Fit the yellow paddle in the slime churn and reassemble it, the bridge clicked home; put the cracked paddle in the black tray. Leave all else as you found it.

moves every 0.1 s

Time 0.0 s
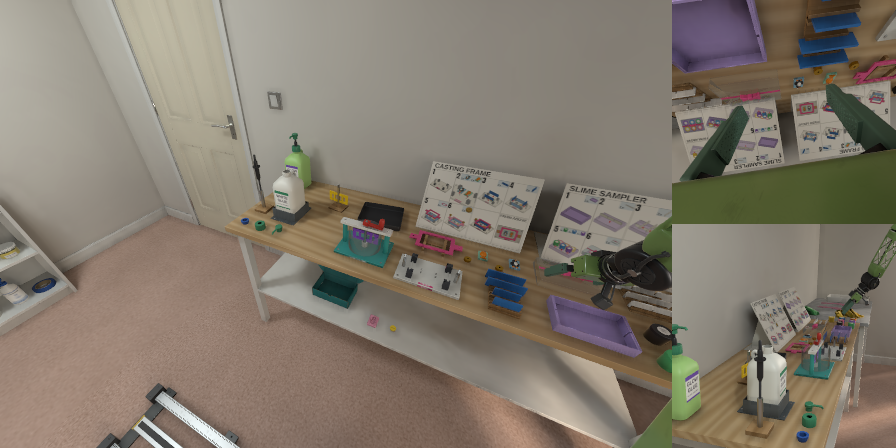C536 R666636373519580557404502530104e613486293 E526536

R500500500500500500460
R500499503500497498460
R499497507500492496460
R499496512499486492460
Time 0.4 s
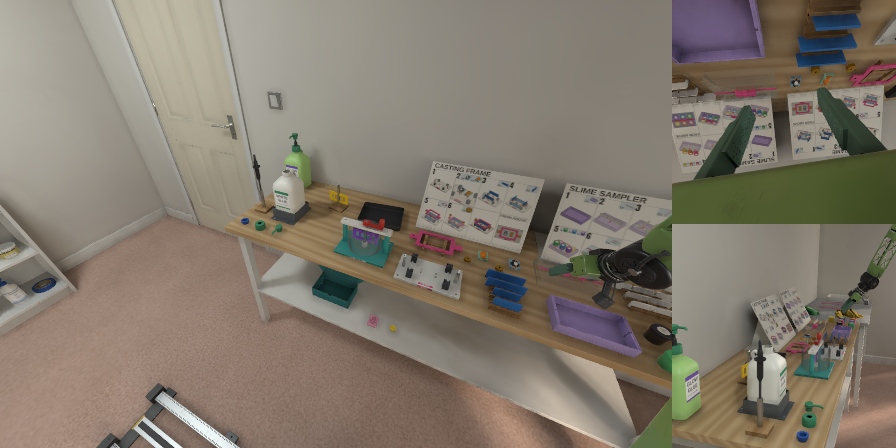C536 R666635376518579559402506521074e613487293 E526536

R499495516499480489463
R497494520499476486500
R497492521499472484500
R496492521500470483500
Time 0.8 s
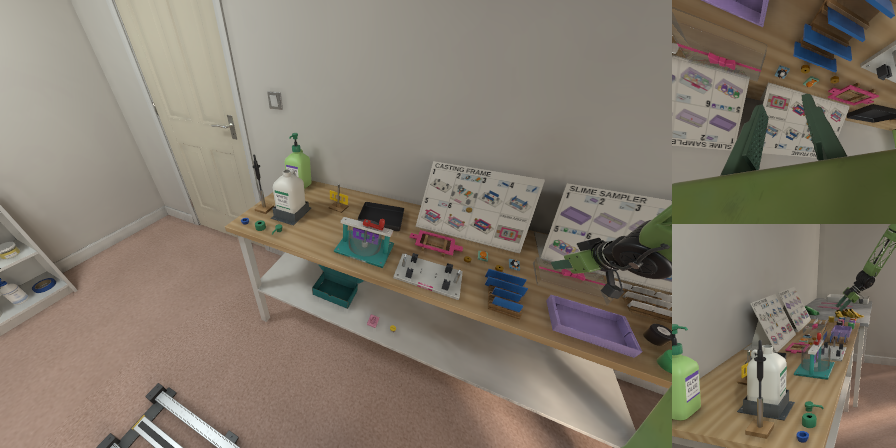C536 R665632384512577563406528483044e614488295 E526536

R496493521500470483500
R494494520500470483500
R493494518500470482500
R493494517500471482500
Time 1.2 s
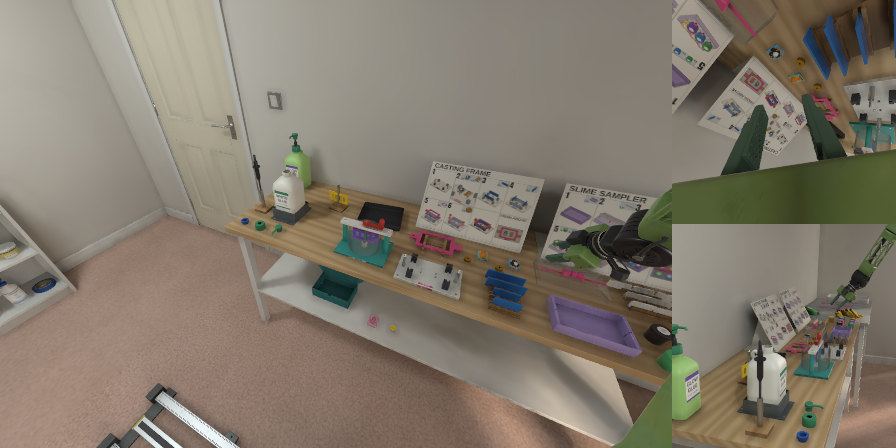C536 R662629393503575566434551445044e615489298 E526536

R493494516501471483500
R494496515501470483500
R494496513501470482500
R493497512501471483500
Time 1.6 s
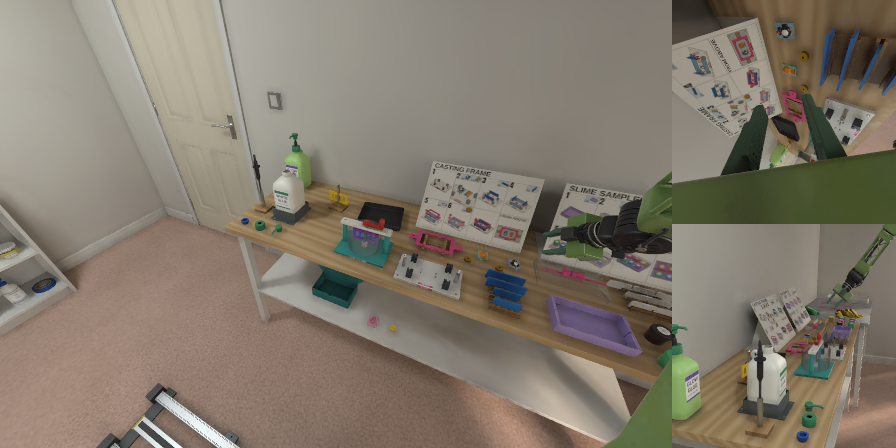C536 R659627399493575565480563425044e615490301 E526536

R493497511501471483500
R494498510501470483500
R494497509501470483500
R494499507501471483500
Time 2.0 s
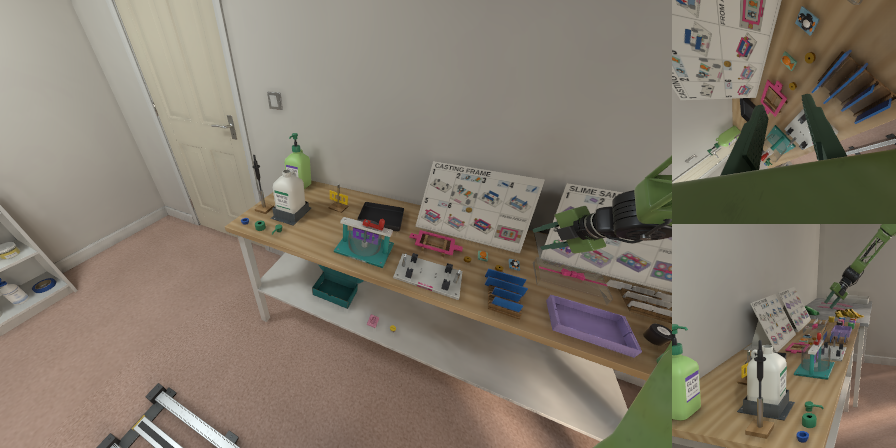C536 R656626403484578561532562429044e616492304 E526536

R494499506502470483500
R496500505502470484500
R497501504501470484500
R497501503501470484500
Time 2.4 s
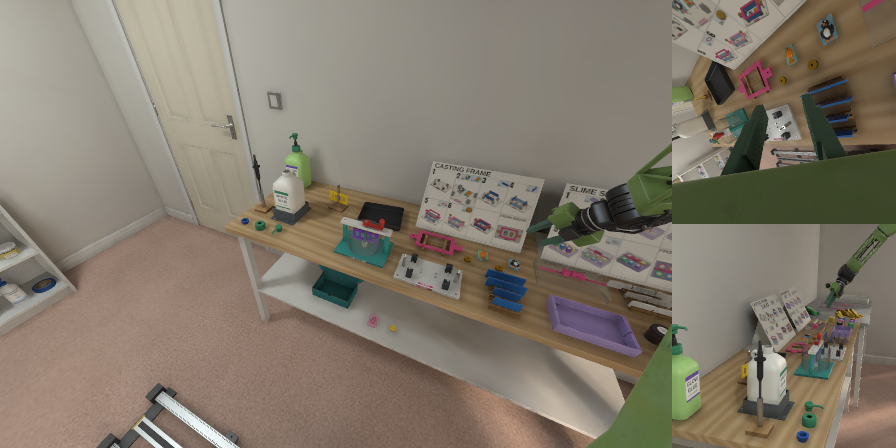C536 R654626405478581554574550455044e617494306 E526536

R498500502501470484500
R500501501501470485500
R501501500501469485500
R502501499501469485500
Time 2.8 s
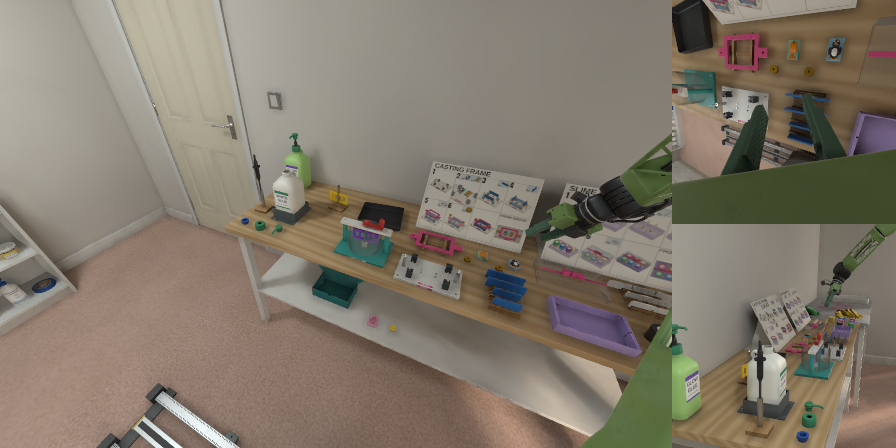C536 R654627405475586544595530497044e617495309 E526536

R503502498500469486500
R505502498500469486500
R506502498500469487500
R506500497500471488500
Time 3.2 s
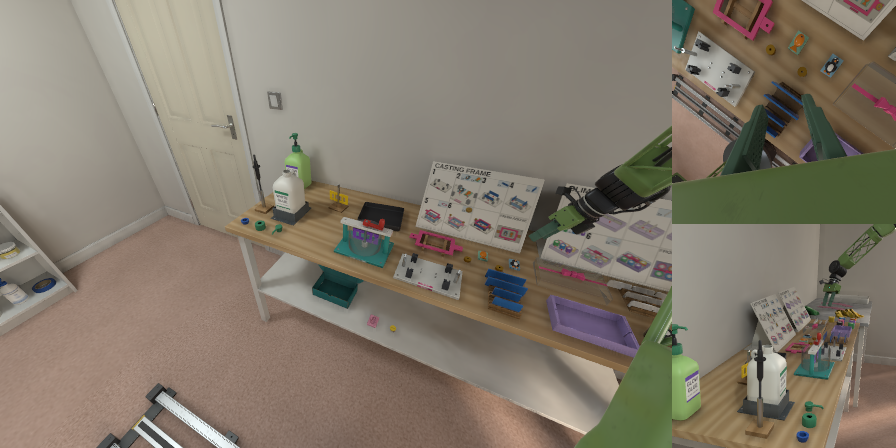C536 R657627404475591532590510543044e618497312 E526536

R507501497499473489500
R507500497499478491500
R506500498499484493500
R503500498499491496500
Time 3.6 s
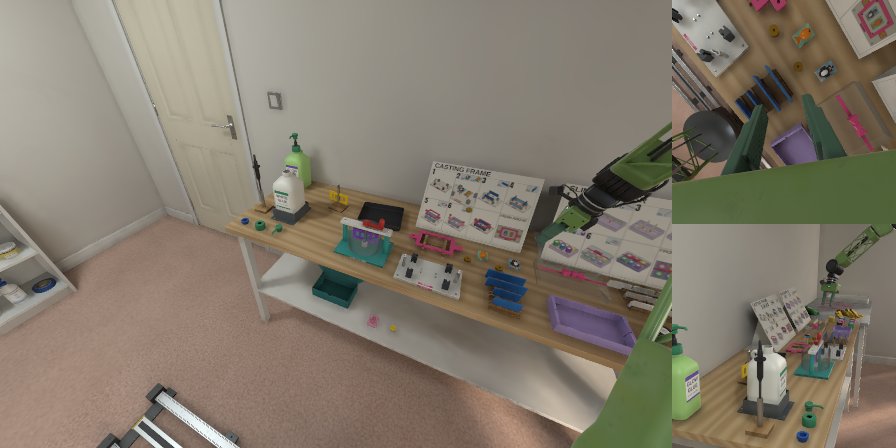C536 R659627403478595524574500568044e618498314 E526536

R501500500
R501501500500499500500
R500500500
hold
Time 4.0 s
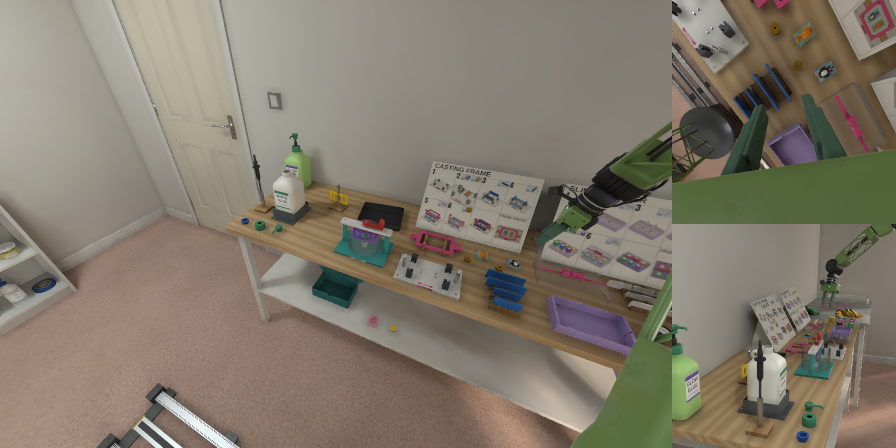C536 R659627403478595523572500569044e618498314 E526536

E490499
E465497
E432495
E403492
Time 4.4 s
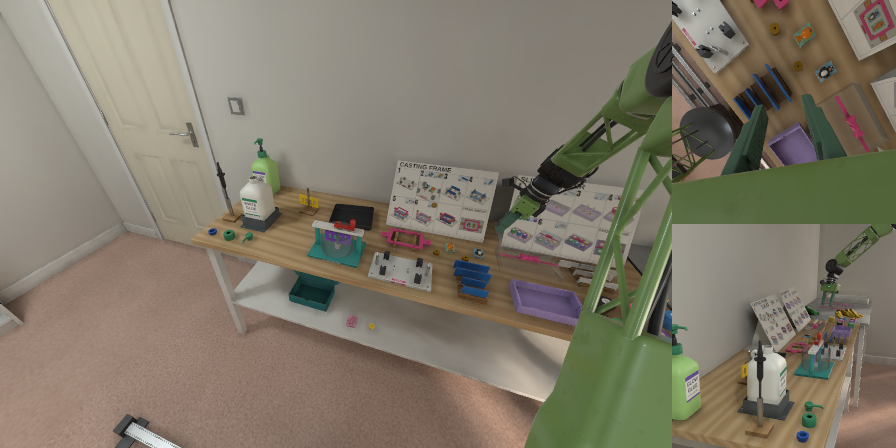C535 R627628428474595519559500581044e601499333 E516535

E388491
E392491
E414493
E448496
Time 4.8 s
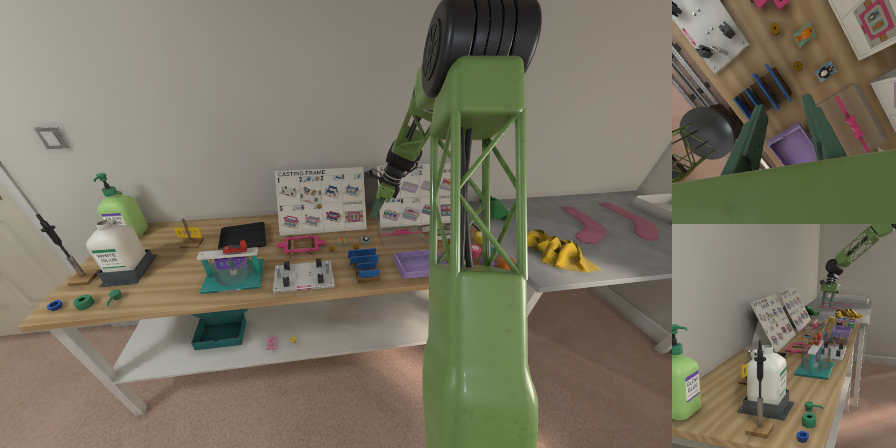C533 R530628462469595506519500598044e548499365 E491533

hold
hold
hold
hold
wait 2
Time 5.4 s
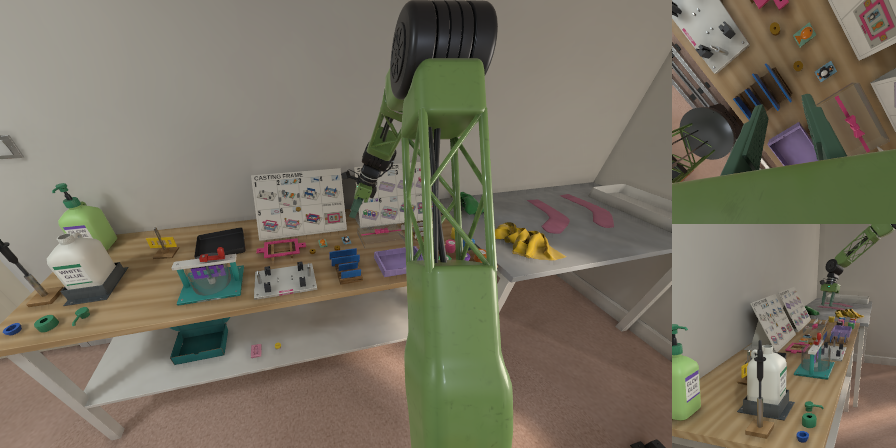C533 R518628463468595504514500599044e540499368 E488533

B500501501
B500508507
B500519518
B500532529
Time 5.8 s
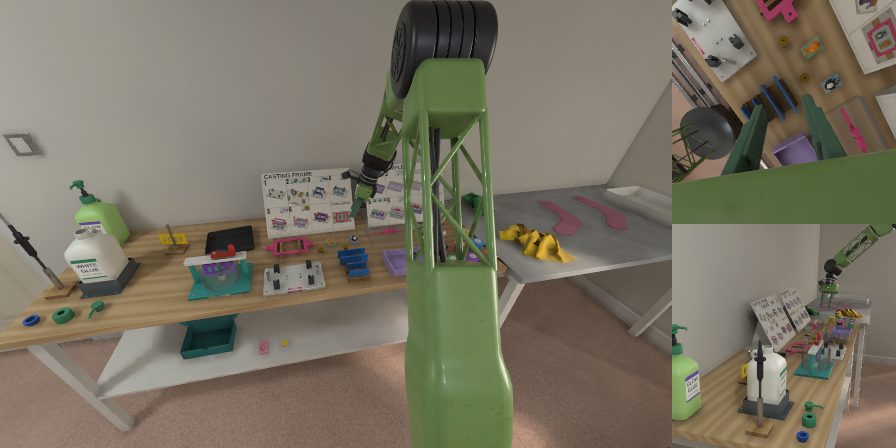C533 R518628463468595504514500599044e543499368 E488533

B501543539
B502552547
B504557552
B507558553
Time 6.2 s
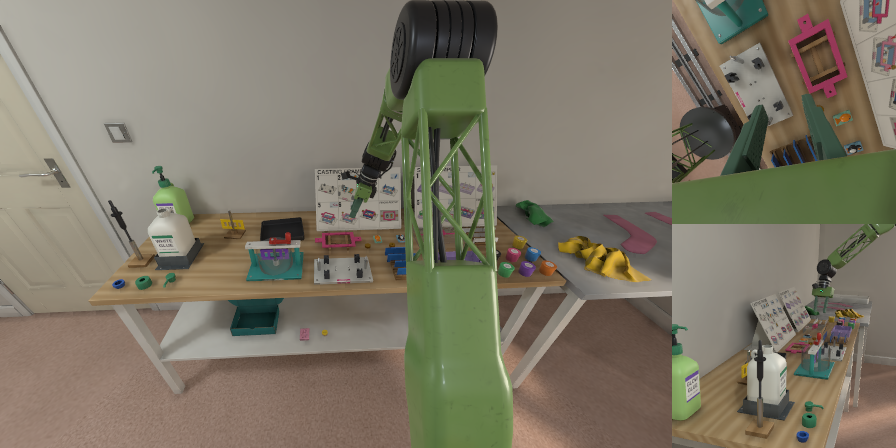C533 R518628463469595504514500599044e546499368 E488533

B509557552
B510553549
B511545543
B510535534
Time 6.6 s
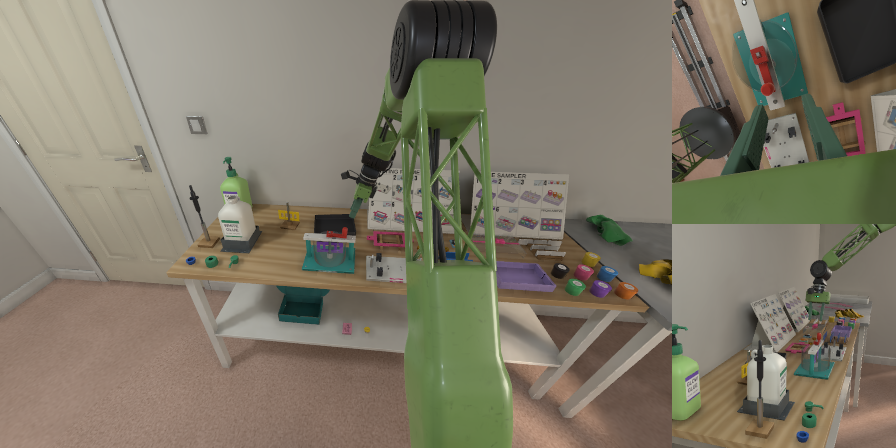C533 R518628463469595504514500599044e544499367 E488533

B507524523
B504512512
hold
hold
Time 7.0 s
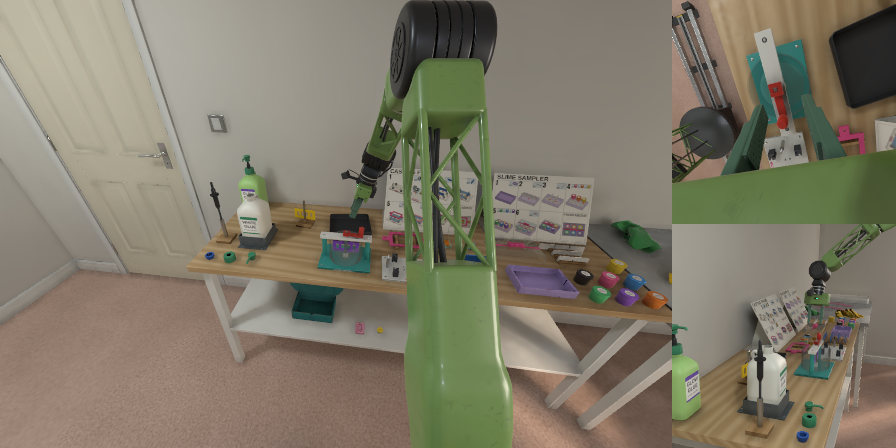C533 R518628463469595504514500599044e540499368 E488533

hold
hold
hold
R499502499
R496513496
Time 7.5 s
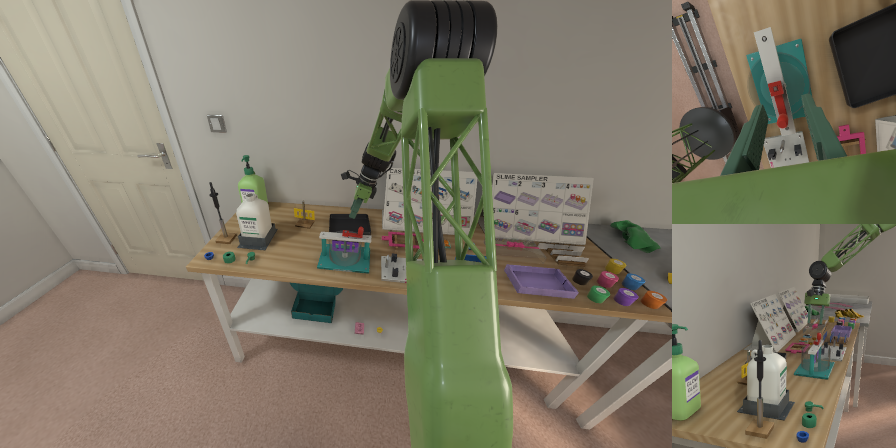C533 R517629463468595505514500599044e540499368 E488533

R493525492
R490534492
R488537493
R489531497
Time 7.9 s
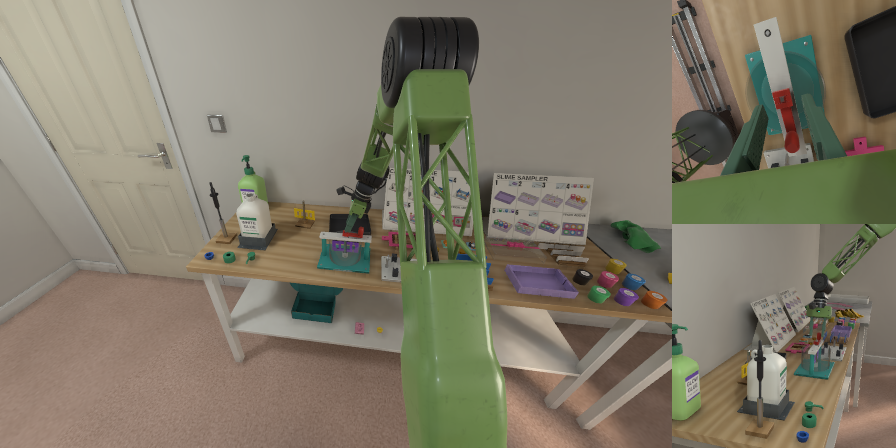C533 R513644460468595504514500599044e538503373 E488533

R493523499
R496515500
R497511500
R498505500
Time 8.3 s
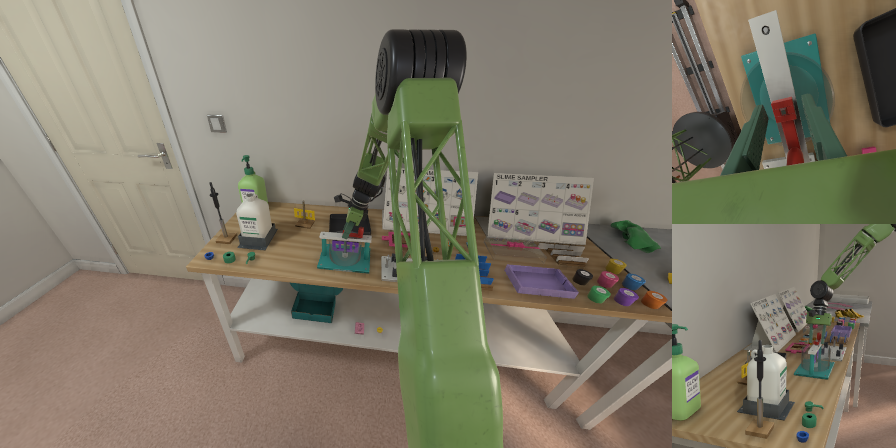C533 R511651460468595504514500599044e536507377 E488533

hold
R500500500500500499460
R500500500500500499460
R500500500500500500460
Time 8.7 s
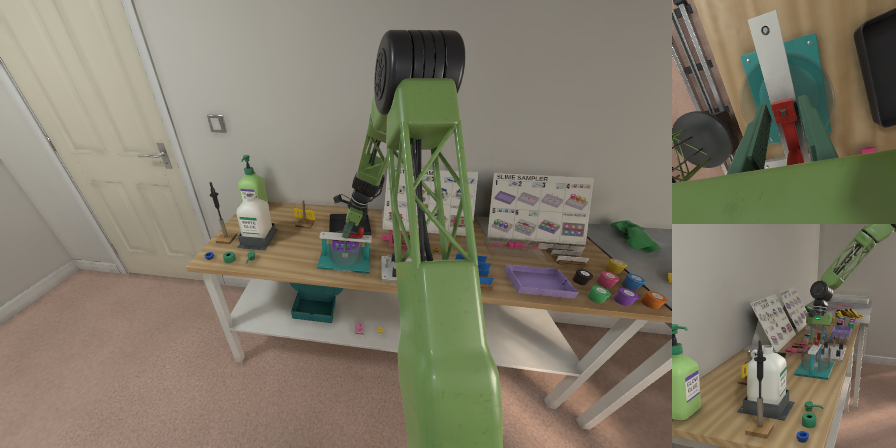C533 R511650460469595504514500599030e536507377 E488533

R500500500500500500464
hold
hold
hold
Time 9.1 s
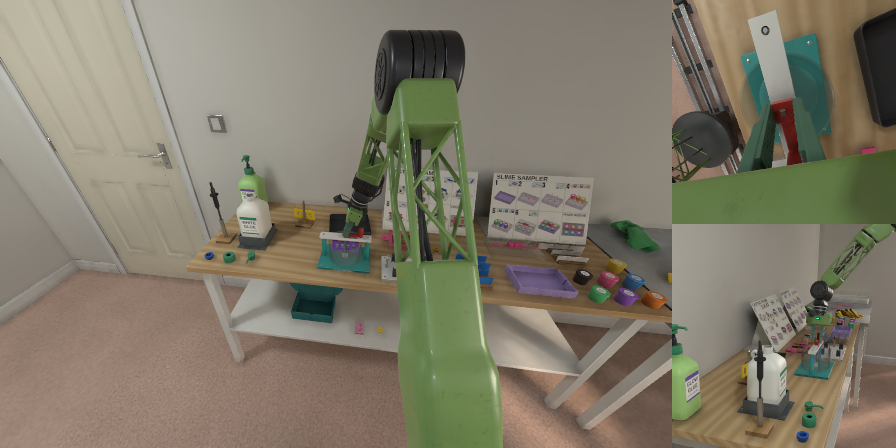C533 R511650460469595504514500599023e536507377 E488533

R500500500
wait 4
R501500500
hold
hold
R501496500
R501490500
R500483500
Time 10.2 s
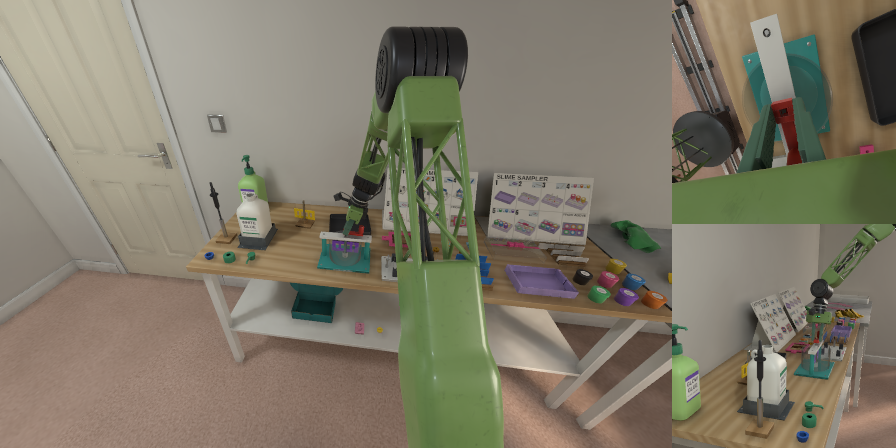C533 R511648460469595504514500599023e536506376 E488533

R497479500
R483479498500501500500
R468483496500502500500
R456496495500504499500
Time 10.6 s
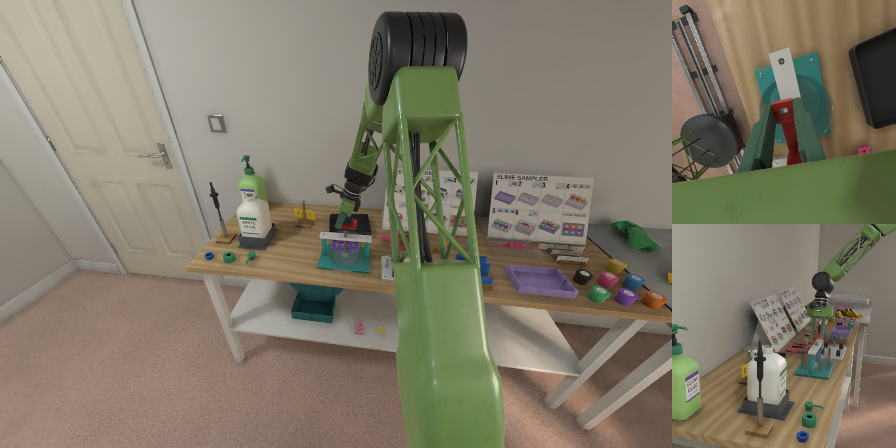C533 R501640459470595505517500599023e532502371 E488533

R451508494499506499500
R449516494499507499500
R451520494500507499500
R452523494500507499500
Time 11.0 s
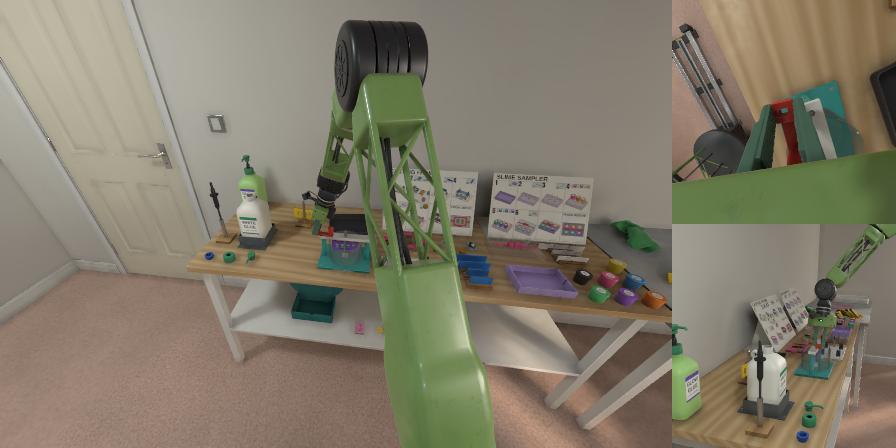C533 R480647456472596507527501596023e519505372 E488533

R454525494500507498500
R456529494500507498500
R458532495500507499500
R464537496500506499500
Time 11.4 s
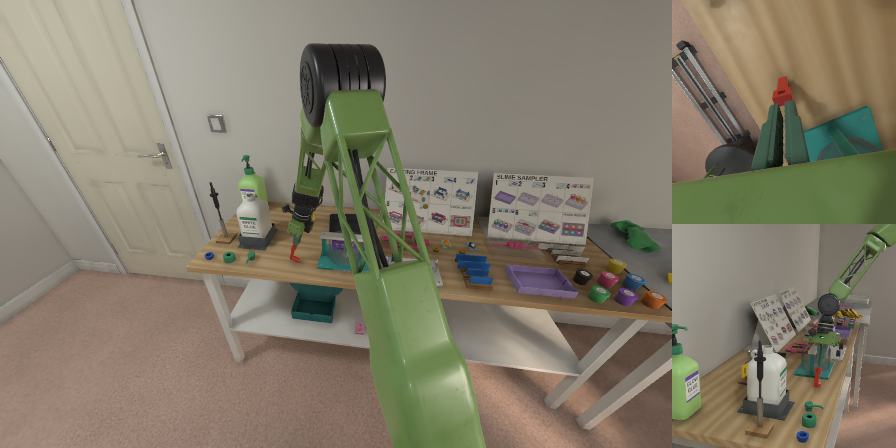C533 R460661454476597510537500593000e504511376 E488533

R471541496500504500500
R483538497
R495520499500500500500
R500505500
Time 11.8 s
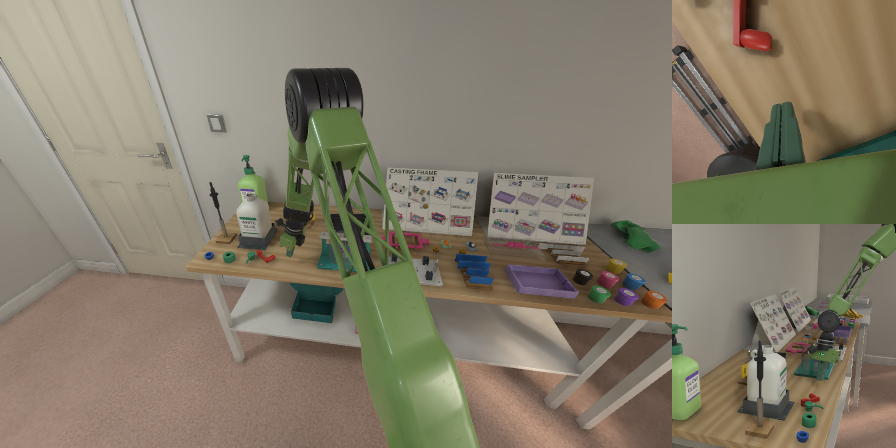C533 R454673453476597510539500592000e496520382 E488533

hold
hold
R499496503496504499534
R499493505492509498500
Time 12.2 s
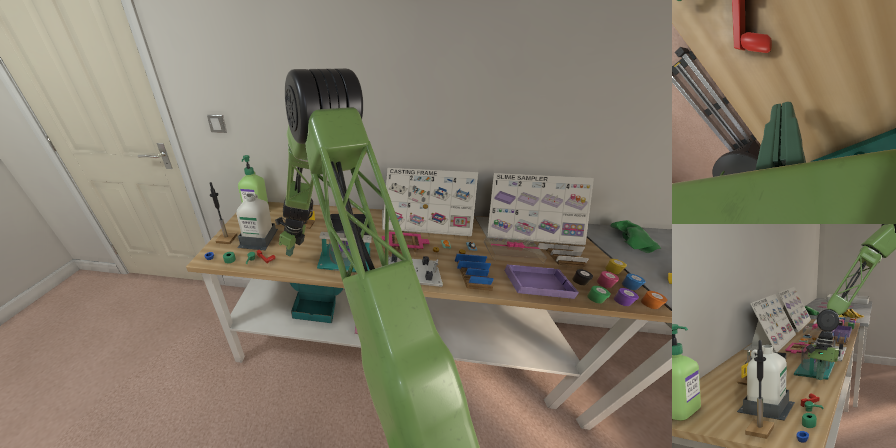C533 R454672454478597507543503590003e496520382 E488533

R499495506488513497500
R499498504485516497500
R499500504484517497500
R498499503484517497500
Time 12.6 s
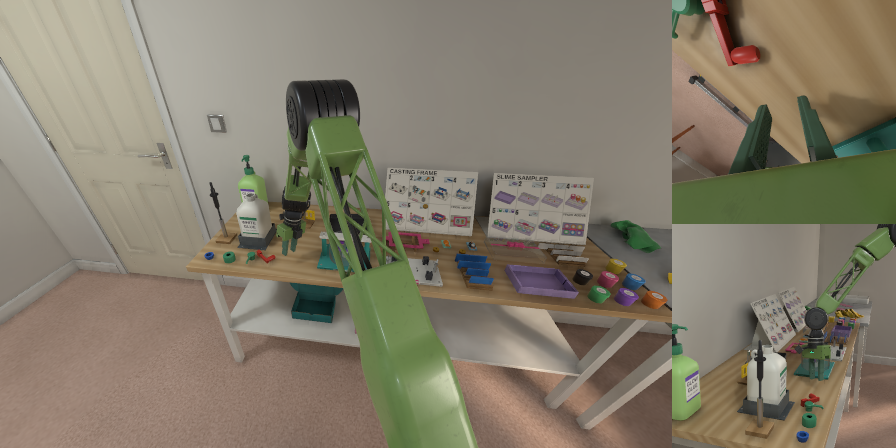C533 R454671456482598490564519575034e495525387 E488533

R498500503484517497500
R498501503484518497500
R498500503484518497500
R498500503484517497500
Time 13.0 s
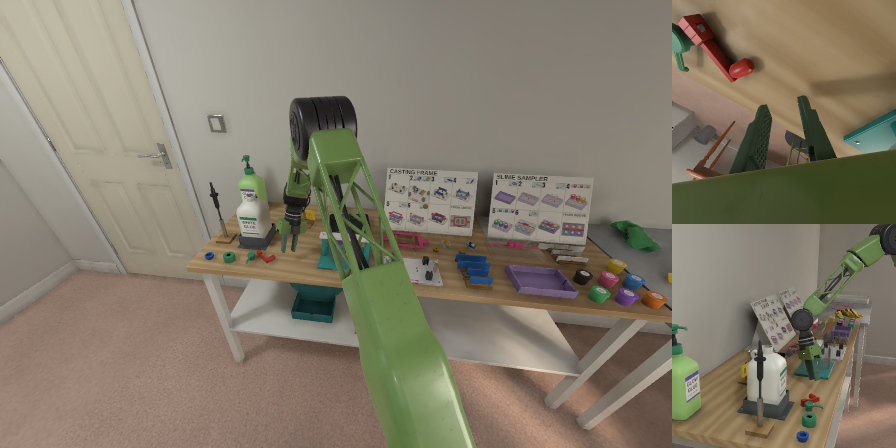C533 R453671457481594472582531548034e495532394 E488533

R497500503485517497500
R496499503485517497500
R496499503484517497500
R497500503483517497500
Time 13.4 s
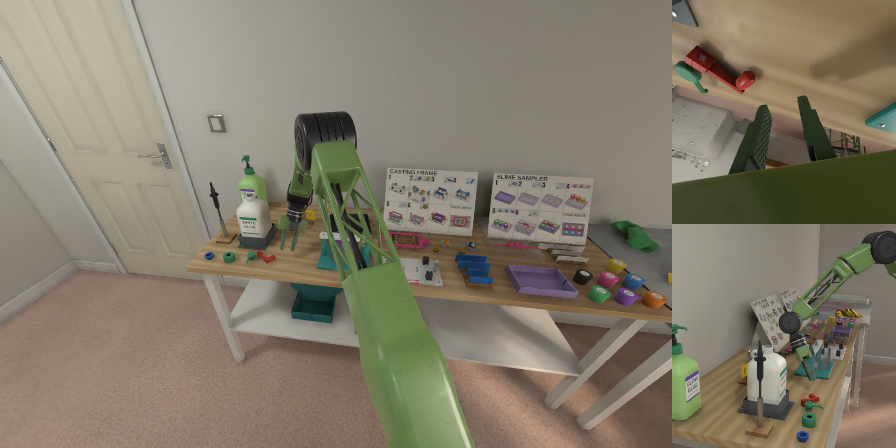C533 R451670458476586456592534517034e496541401 E488533

R497500503484517497500
R496499504484517497500
R495499504484518497500
R495500504484518497500
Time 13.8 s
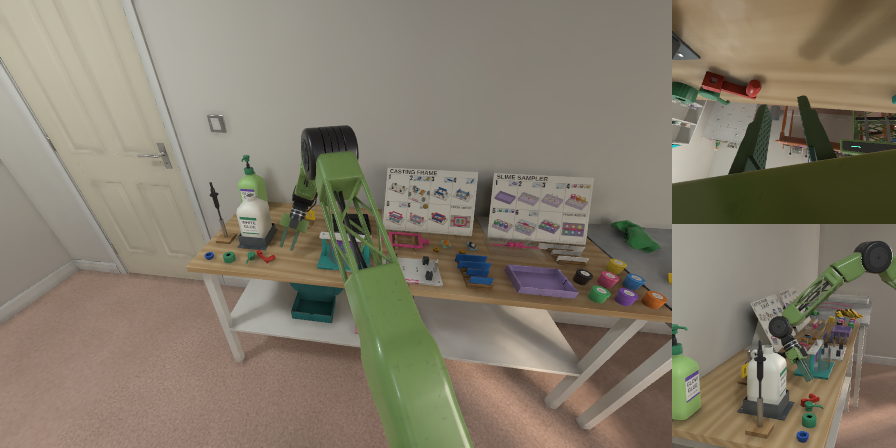C533 R449670460467576444594529484034e498550408 E488533

R495499504484517498500
R494500506484517498500
R494499505484517497500
R494499505484517497500
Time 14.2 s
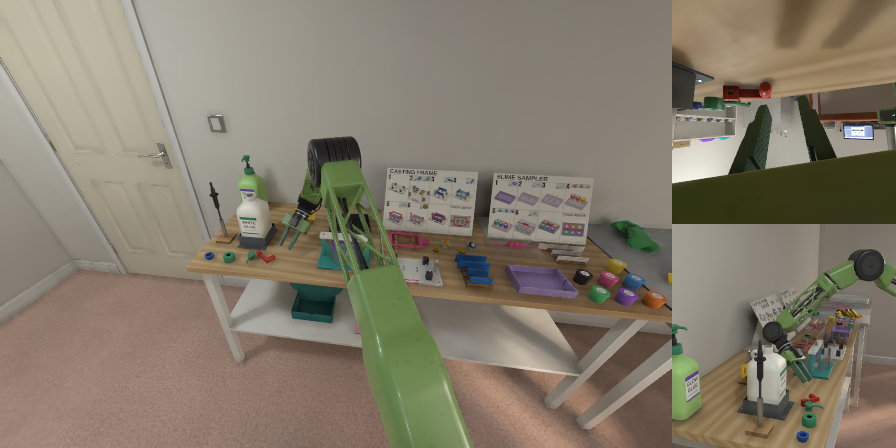C533 R447669462454563437587517454034e501558414 E488533

R494500506485518497500
R494501507485517497500
R492502506487514498500
R491505505490511499500
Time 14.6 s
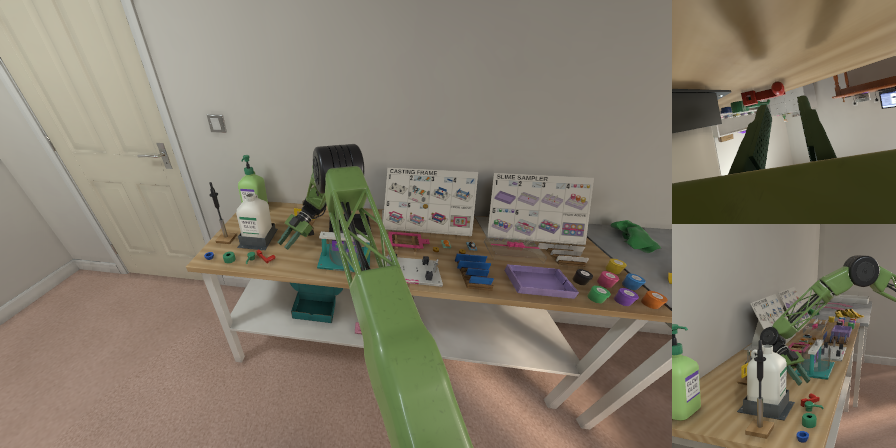C533 R444670465442552437574502433034e504564418 E488533

R494503503495507500500
hold
R500500500500500500500
hold
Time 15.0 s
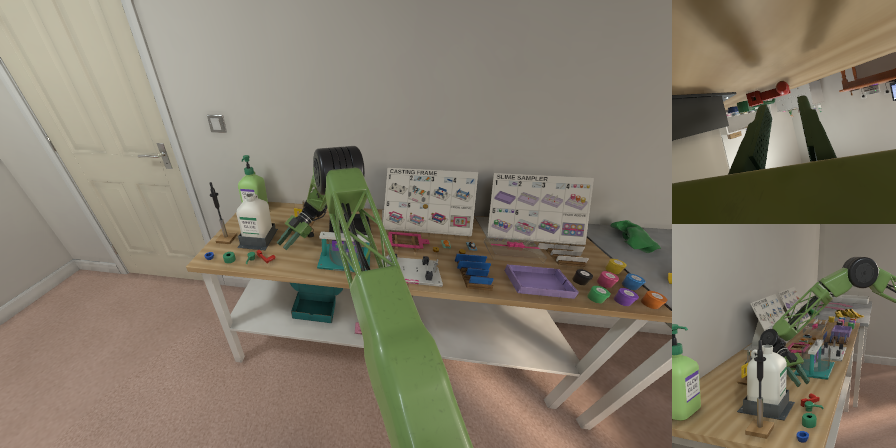C533 R443671466439550438572500430034e504565419 E488533

R498501499
R493505494
R487509488
R484512485
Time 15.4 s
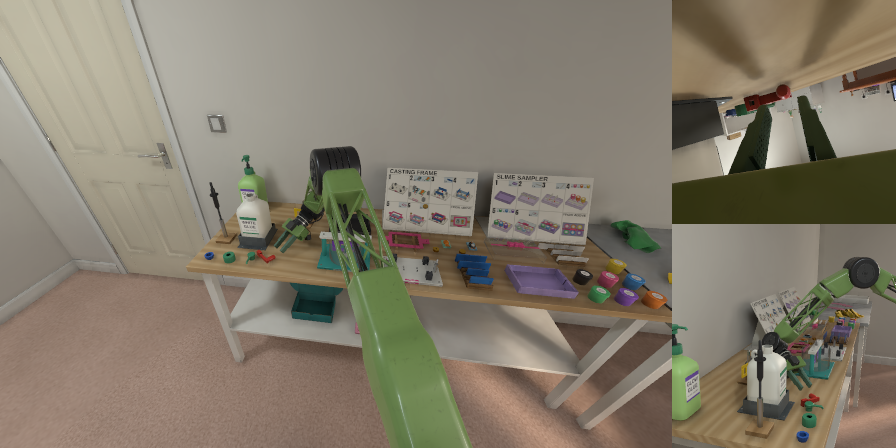C533 R439674462440550438572500430034e502566418 E488533

R485512484
R488511487
R491508490
R493506493
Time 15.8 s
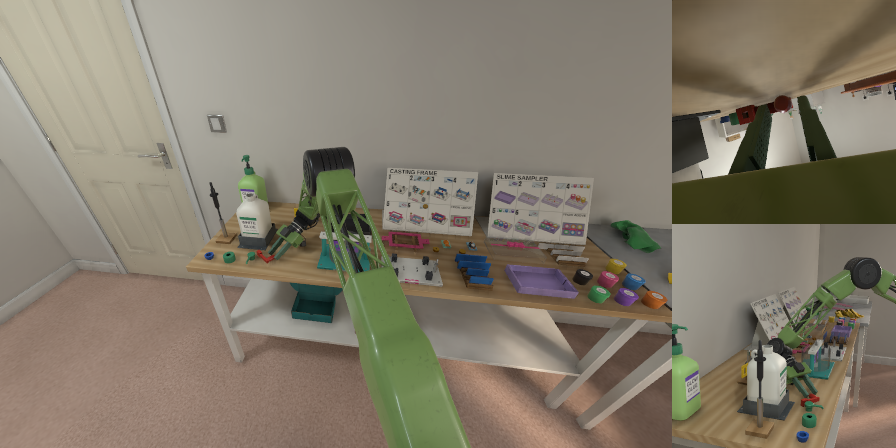C533 R434678457439550438572500430034e497566417 E488533

R495504495
R498502497
hold
hold
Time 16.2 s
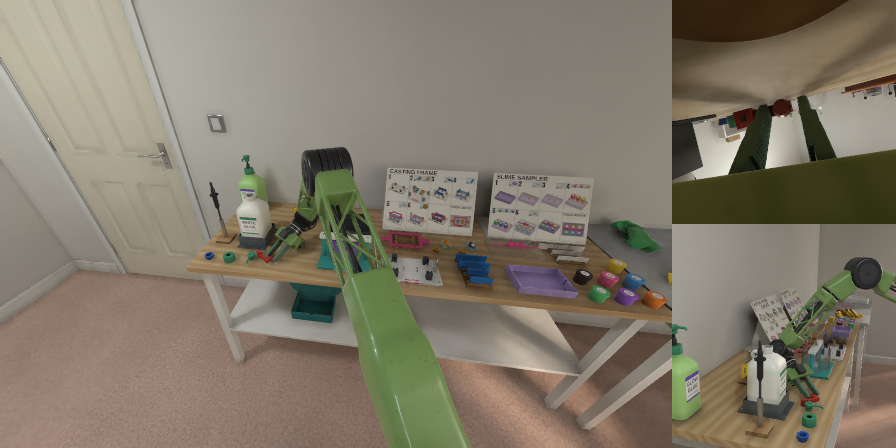C533 R433679456439550438572500430034e496566417 E488533

R500500500500500500466
hold
hold
hold
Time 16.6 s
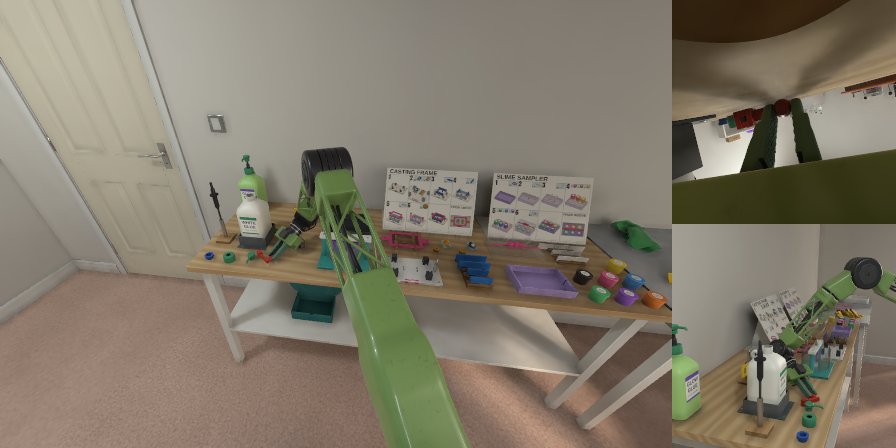C533 R433679456440550438572500430019e496566417 E488533

hold
hold
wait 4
R499500501
hold
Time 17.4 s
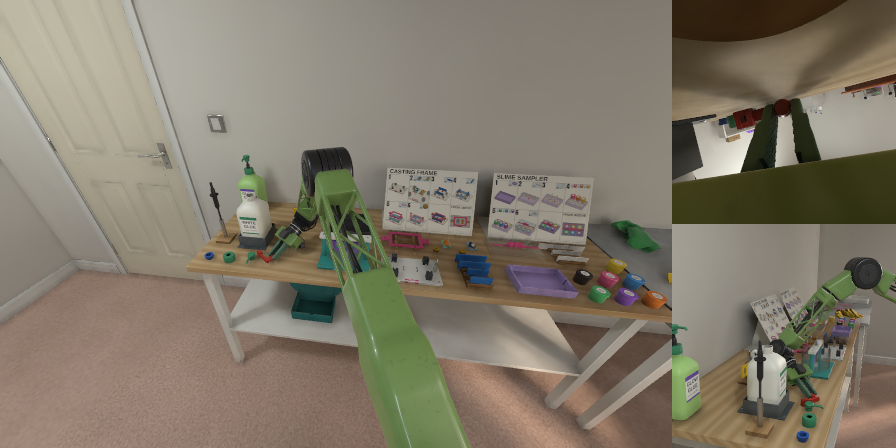C533 R433679456440550438572500430018e496566417 E488533

R499500500
hold
hold
R500497500
R500494500
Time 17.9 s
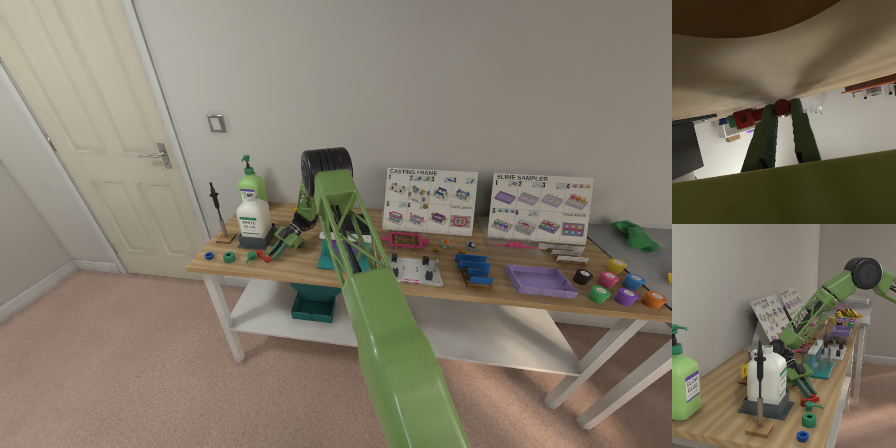C533 R432678456440550438572500430018e496566416 E488533

R500492500
R500491500
R500488500
R500485500
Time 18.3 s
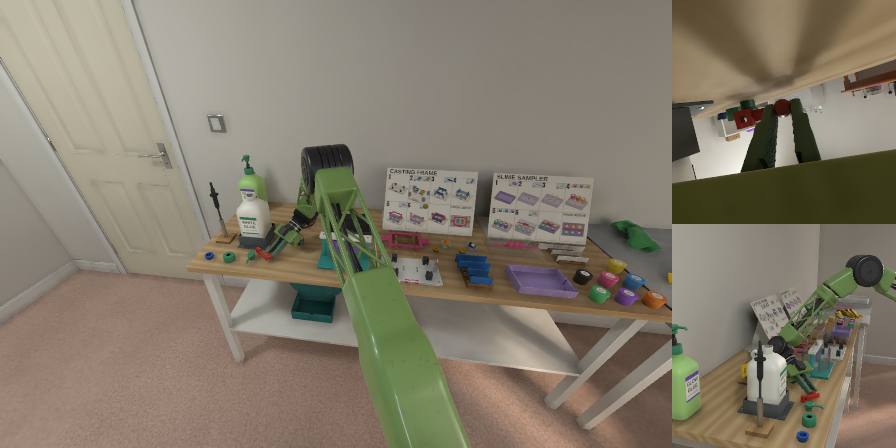C533 R432674456440550438572500430018e496563415 E488533

R500481500
R500476500
R500468500
R500461500
